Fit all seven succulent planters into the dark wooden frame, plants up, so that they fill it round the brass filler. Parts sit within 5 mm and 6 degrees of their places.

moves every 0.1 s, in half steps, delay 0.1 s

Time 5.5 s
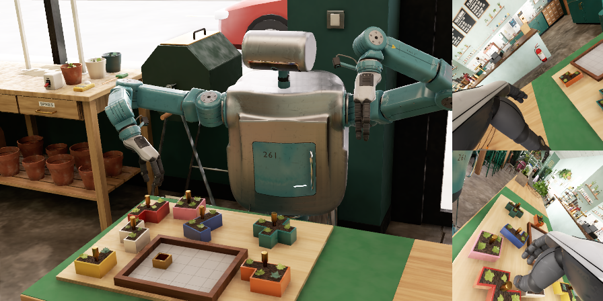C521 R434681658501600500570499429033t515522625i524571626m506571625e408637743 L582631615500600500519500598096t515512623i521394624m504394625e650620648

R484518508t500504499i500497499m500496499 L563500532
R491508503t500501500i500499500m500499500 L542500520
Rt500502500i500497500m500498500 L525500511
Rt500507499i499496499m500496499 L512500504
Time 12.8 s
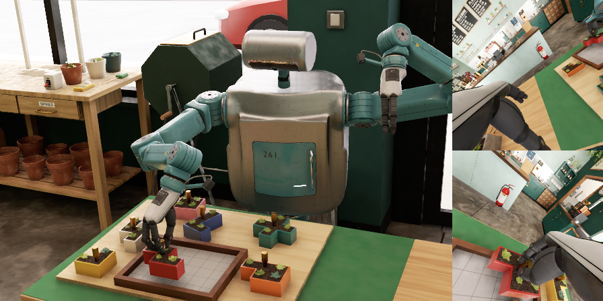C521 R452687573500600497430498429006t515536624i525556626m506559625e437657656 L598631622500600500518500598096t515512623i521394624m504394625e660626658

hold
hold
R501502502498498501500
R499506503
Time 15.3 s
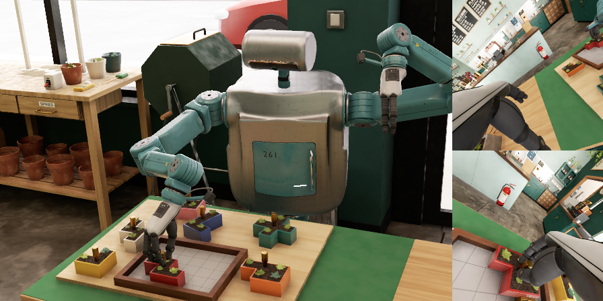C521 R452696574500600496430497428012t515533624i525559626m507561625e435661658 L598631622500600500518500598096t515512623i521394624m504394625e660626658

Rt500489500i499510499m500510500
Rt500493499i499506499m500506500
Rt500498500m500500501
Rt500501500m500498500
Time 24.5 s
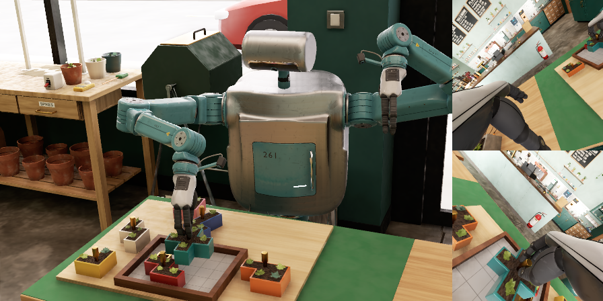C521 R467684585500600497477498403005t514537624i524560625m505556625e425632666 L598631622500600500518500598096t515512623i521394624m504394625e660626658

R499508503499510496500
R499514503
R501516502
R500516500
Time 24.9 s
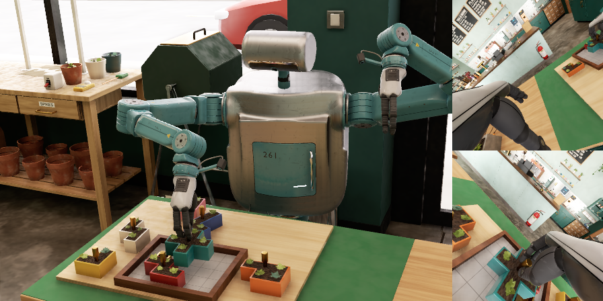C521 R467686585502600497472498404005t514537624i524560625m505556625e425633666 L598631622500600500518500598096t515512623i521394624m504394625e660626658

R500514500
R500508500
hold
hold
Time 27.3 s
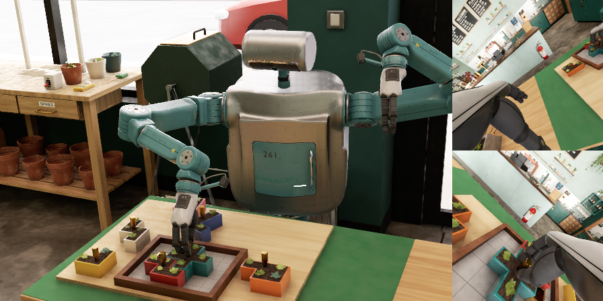C521 R466696585501600495465496406012t514534624i524563625m505559625e426637665 L598631622500600500518500598096t515512623i521394624m504394625e660626658

Rt501493500i500505500
Rt501495500i500501500m501505500
hold
hold
Rt500498501
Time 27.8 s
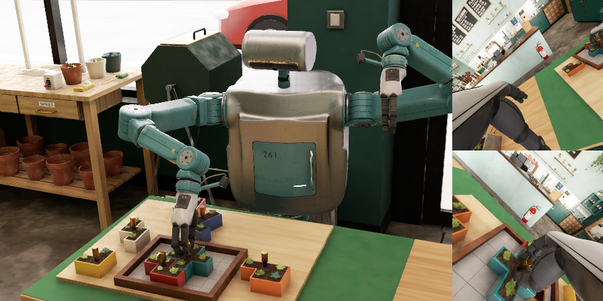C521 R466696585501600495465496406027t515527624i524568625m506569625e426637664 L598631622500600500518500598096t515512623i521394624m504394625e660626658

hold
Rt500497501m500500501
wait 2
R501490502t501497500
R501476502t501496500
R498454501t500498500
R493436504500494500500t500501500
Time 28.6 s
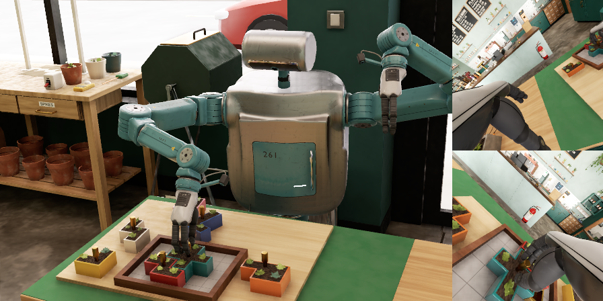C521 R466693585501600495465496406030t516524624i524568625m506569626e426635665 L598631622500600500518500598096t515512623i521394624m504394625e660626658

R476432523501478502500
R456444544501460504500e449478568
R439472558503444501500
R431498565503436501500
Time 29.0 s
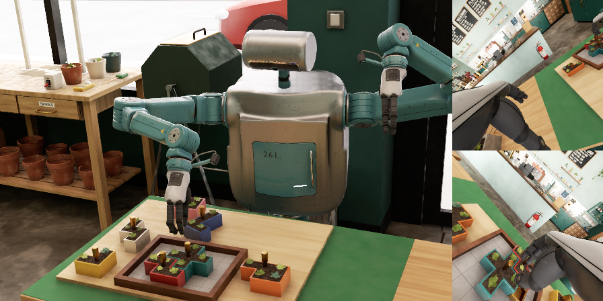C521 R461681590500600496480496402028t516525624i524568625m506569626e420632673 L598631622499600500519500598096t515512623i521394624m504394625e660626658

R428512568503434503500
R428514568503434503500
R428514568505434503500
R428514568504434501500
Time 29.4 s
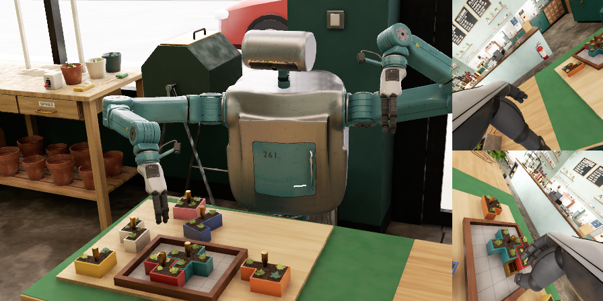C521 R444682606500600498533498406028t516525624i524568625m506569626e407639697 L598631622499600500519500598096t515512623i521394624m504394625e660626658

R431512565503436501500
R434512562503442501500
R442510555503456501500
R456508544503474501500
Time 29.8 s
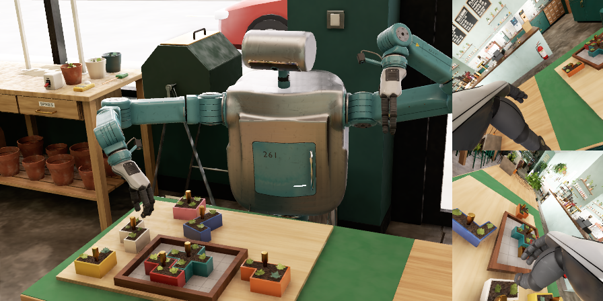C521 R431684618500600499567499426028t516525624i524568625m506569626e405642705 L598631622499600500519500598096t515512623i521394624m504394625e660626658

R470506531503488501500
R481504519
hold
R496502501
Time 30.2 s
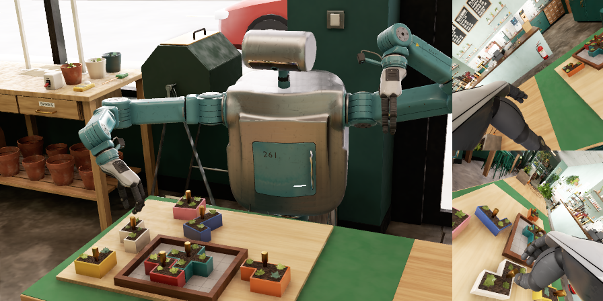C521 R424685626500600500576500435028t516525624i524568625m506569626e404643710 L598631622499600500518500598096t515512623i521394624m504394625e660626658

hold
hold
R500514500
R500530500
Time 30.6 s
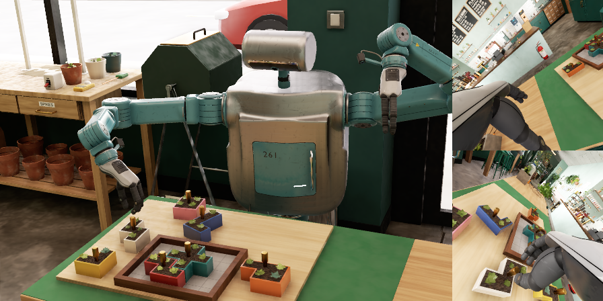C521 R424687626500600500576500435028t516525624i524568625m506569626e404643710 L598631622500600500518500598096t515512623i521394624m504394625e660626658

R500544500
R500550500
R500542500
R500526500
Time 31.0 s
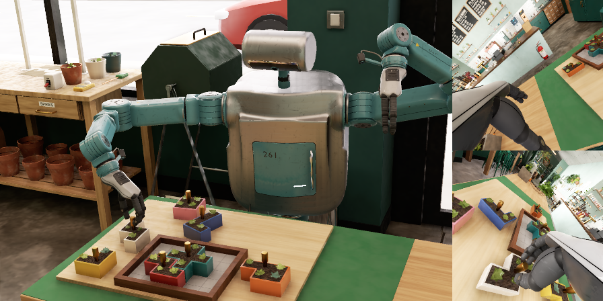C521 R424695626500600500576500435028t516525624i524568625m506569626e404645710 L598631622500600500518500598096t515512623i521394624m504394625e660626658

R502512499
hold
R500500500
Re500492500
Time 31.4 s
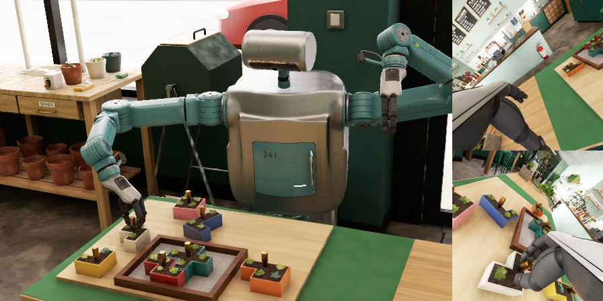C521 R424698626500600500576500435028t516525624i524568625m506569626e404646710 L598631622500600500518500598096t515512623i521394624m504394625e660626658

hold
hold
hold
Rt499503500i500497500m500496500
Rt499505500i500495500m500494500
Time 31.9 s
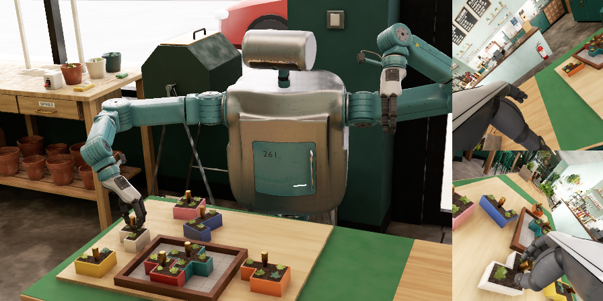C521 R424698626500600500576500435028t516525624i524568625m506569626e404645710 L598631622500600500519500598096t515512623i521394624m504394625e661626658

Rt500505500i500495500m500494500
Rt500505500i500495500m500494500
Rt500504500i500495500m500494500
Rt500504500i500495500m500494500
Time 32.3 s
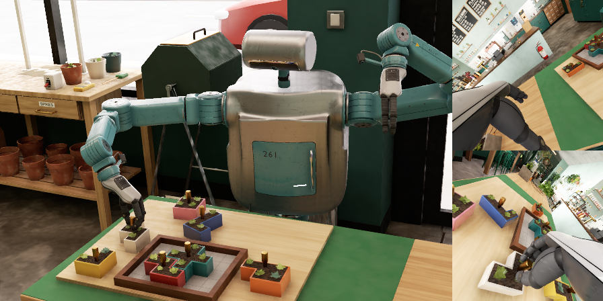C521 R424698626500600500576500435015t515531624i524562625m506561626e404645710 L598631622500600500518500598096t515512623i521394624m504394625e661626658

Rt500505500i500495500m500494499
Rt500505500i500499500m500499499
Rt500503499i499498499m500497498
Rt501510496i498494498m500493497
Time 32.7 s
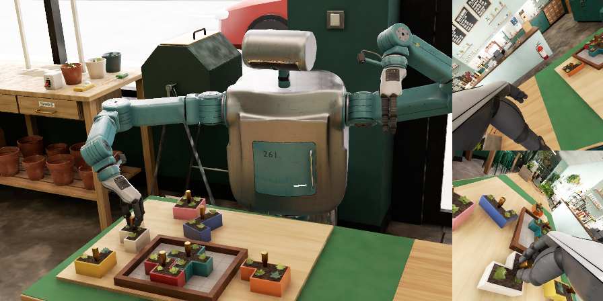C521 R424698626500600500576500435009t515534625i524559626m506559626e404645710 L598631622500600500518500598096t515512623i521394624m504394625e661626658

Rt502517493i498490496m499489495
Rt501513495i499492497m499491496
R500498500
R500490500t501512496i499494498m500493497
R500480500
R500462500t501514496i498494498
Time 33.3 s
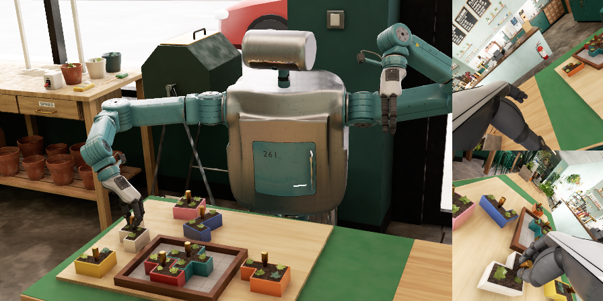C521 R424697626500600500576500435007t515535624i524557625m506557625e404645710 L598631622500600500518500598096t515512623i521394624m504394625e660626658

R500446500
R500434500t501515494i498493497m500492496
R500434500t501517494i498491497m500491496
R502448499t501518493
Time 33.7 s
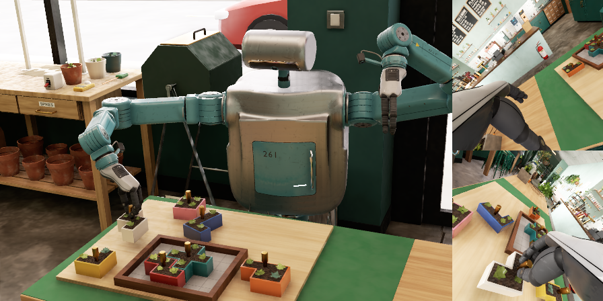C521 R424687626500600500576500435007t515535624i524558625m506557626e404643710 L598631622500600500518500598096t515512623i521394624m504394625e660626658

R502466499
R500484500m499490495
hold
hold
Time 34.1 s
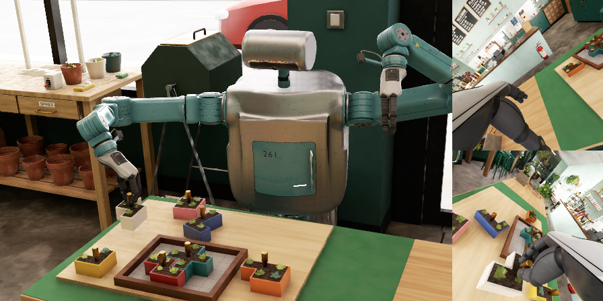C521 R424679626500600500576500435007t515535624i524558625m507557626e404641709 L598631622500600500518500598096t515512623i521394624m504394625e660626658

R505498496500506500500
R513498494500516500500
R522498489500528500500
R530498484498540501500
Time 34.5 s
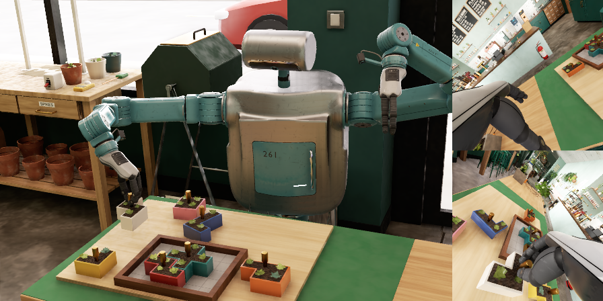C521 R425679625500600500572500431007t515535624i524558625m507557626e404641709 L598631622500600500518500598096t515512623i521394624m504394625e660626658

R540498476498552501500
R547498472498560501500
R549498471498564501500e502484480
R550498473497566499500
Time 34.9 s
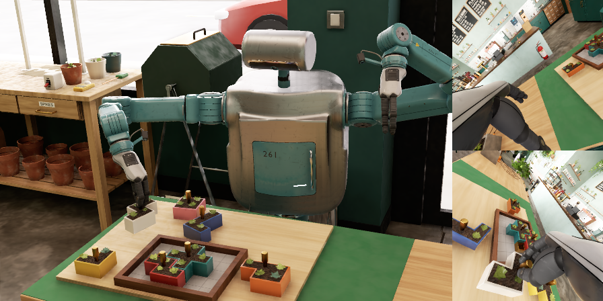C521 R434679620499600500538501407007t515535624i524558625m507557626e404640709 L598631622500600500518500598096t515512623i521394624m504394625e660626658

R550496473497566499500
R549498471498566501500
R549498469498566501500
R549498471497566499500
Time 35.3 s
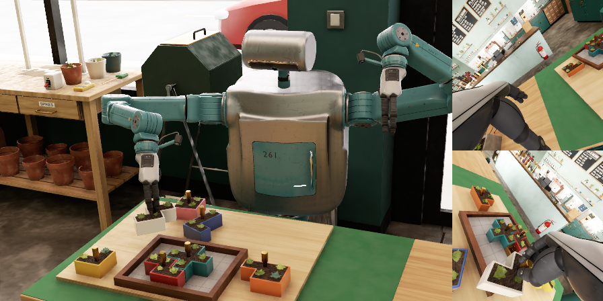C521 R445679613498600500490499400007t515535624i524558625m507557626e407636696 L598631622500600500518500598096t515512623i521394624m504394625e660626658

R547496472496564499500
R548498473496560499500e550472410
R548500473498552501500e551476418
R544500475498542501500e553484425
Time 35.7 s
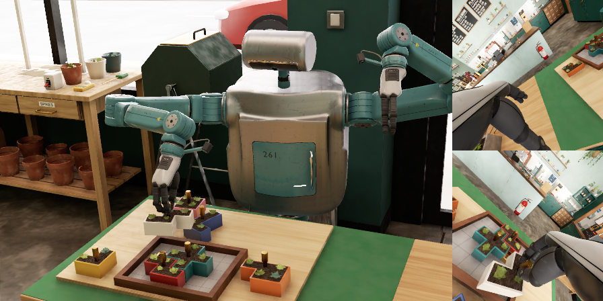C521 R454679608498600498451497413007t515535624i524558625m507557626e414632682 L598631622500600500518500598096t515512623i521394624m504394625e660626658

R537510477500524500500e541494446
R528520482500510500500e527502466
R516518492e513506483
R506514498e503506495
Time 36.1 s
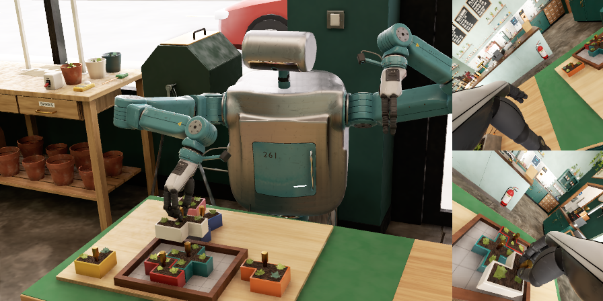C521 R462682603497600499434497425007t515535624i524558625m507557626e423631669 L598631622500600500518500598096t515512623i521394624m504394625e660626658

hold
hold
hold
hold
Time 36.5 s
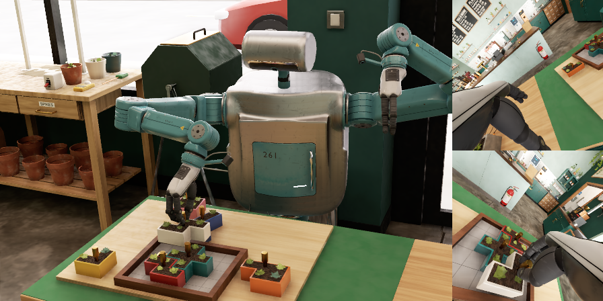C521 R463684603497600498434497425007t515535624i524558625m507557626e423631669 L598631622500600500518500598096t515512623i521394624m504394625e660626658

R501504502497498499500
R499510504495496497500
R499514503
R500516500
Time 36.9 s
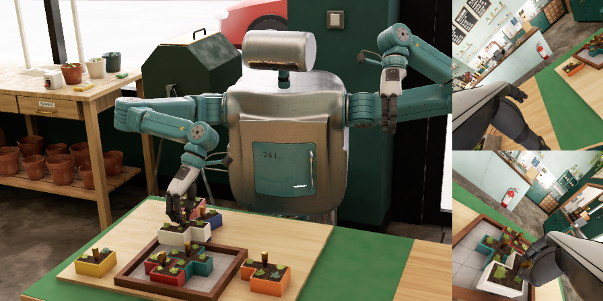C521 R463685603498600496436496423007t515535624i524558625m507557626e422633670 L598631622500600500519500598096t515512623i521394624m504394625e660626658

R500518500
R502516499
R500508500
hold
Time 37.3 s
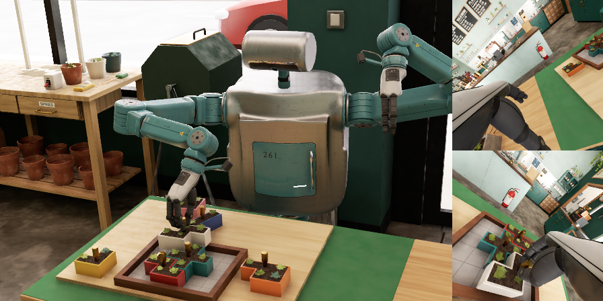C521 R463689603498600496436496423007t515535624i524558625m507557626e422634669 L598631622500600500518500598096t515512623i521394624m504394625e660626658

R500498500
hold
hold
R502506499501500502500
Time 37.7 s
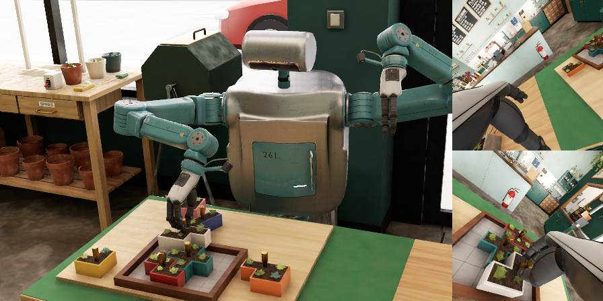C521 R463689603498600496436496423007t515535624i524558625m507557626e422634669 L598631622500600500518500598096t515512623i521394624m504394625e660626658

R502510499
R501508496501500502500
R499504492
R500506494
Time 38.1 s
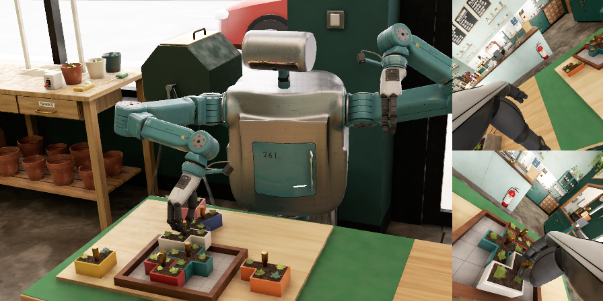C521 R463691602497600497436495423007t515535624i524558625m507557626e423635668 L598631622500600500518500598096t515512623i521394624m504394625e660626658

R499510498
R501516502
R501520504
R501516504
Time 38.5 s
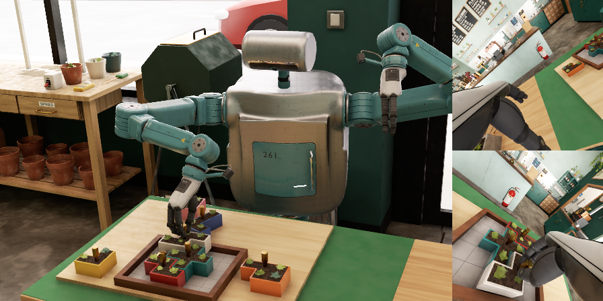C521 R463694602497600497436495423007t515535624i524558625m507557626e423637668 L598631622500600500518500598096t515512623i521394624m504394625e660626658

R500510500
R500504500
hold
hold
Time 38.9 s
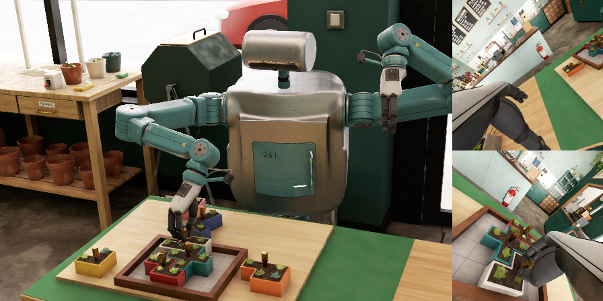C521 R463696602497600496436495423007t515535624i524558625m507557626e423638668 L598631622500600500518500598096t515512623i521394624m504394625e660626658

R500500500t500509497i499495498m499495498
Rt499500500i500499500m500499500
Rt500499500i500501500m500501500
Rt500499500i500502500m500502500
Rt500498500i500502500m500502500
Rt500498500i500503500m500503500
Rt500491500i500509500m500511499
Rt500493500m500509499
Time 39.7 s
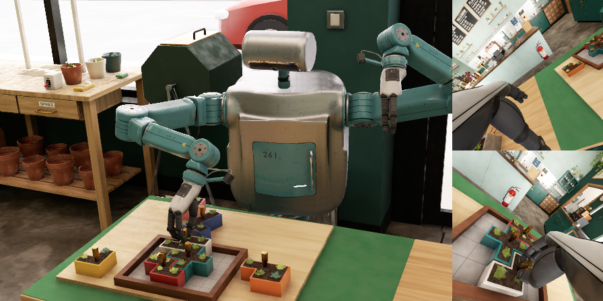C521 R463696602497600496436495423014t515532624i524561626m506561626e423638668 L598631622500600500518500598096t515512623i521394624m504394625e660626658

Rt500495500
Ri499502500m500501500
hold
hold
hold
